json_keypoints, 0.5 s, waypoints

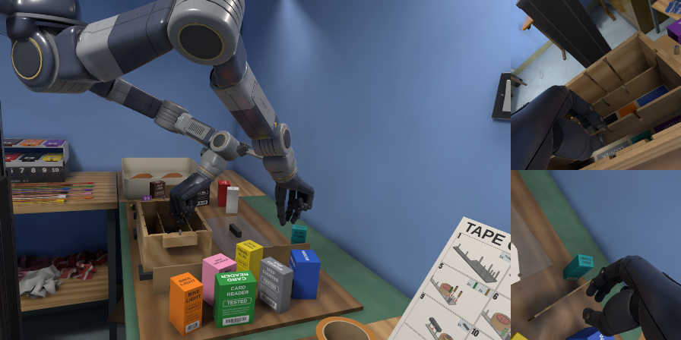R 569 -197 165, 1 1 -100, 88 48 1, 15, tips 16 32 125, 24 62 125, 6 62 126, -10 40 66, -21 39 59. L 353 -2 105, 4 2 -100, 100 6 4, 0, tips 15 -39 124, 24 -51 126, 6 -53 125, -10 -43 56, -22 -41 51. Base. Camera 172 -905 462, 38 90 -22, 92 -38 8
{"right": {"points": [568.6, -197.7, 285.2, 553.8, -205.3, 165.1, 584.6, -188.5, 165.3], "thumb": [15.6, 31.7, 124.5], "index": [23.8, 61.8, 125.2], "middle": [6.0, 61.9, 125.6], "ring": [-9.8, 40.0, 66.1], "little": [-21.0, 39.4, 59.4]}, "left": {"points": [348.0, -4.3, 224.6, 362.6, -1.6, 105.2, 342.7, -2.8, 104.4], "thumb": [14.8, -39.0, 124.5], "index": [23.7, -51.5, 125.5], "middle": [6.1, -52.7, 125.3], "ring": [-10.2, -42.6, 56.2], "little": [-21.8, -41.4, 51.5]}, "base": [0.0, 0.0, 0.000]}

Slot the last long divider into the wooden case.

{"right": {"points": [568.4, -197.0, 285.9, 553.4, -204.8, 165.9, 584.3, -188.6, 166.0], "thumb": [15.6, 31.6, 124.5], "middle": [6.9, 61.6, 125.6], "ring": [-9.9, 39.9, 66.0], "little": [-21.6, 39.4, 59.0]}, "left": {"points": [336.0, -4.7, 199.8, 362.0, -1.7, 82.3, 342.2, -2.9, 79.6], "thumb": [15.9, -46.7, 122.6], "index": [22.6, -47.3, 124.4], "middle": [6.1, -49.5, 124.1], "ring": [-9.7, -41.4, 56.4], "little": [-20.9, -40.3, 52.7]}, "base": [-0.2, 0.1, 0.000]}
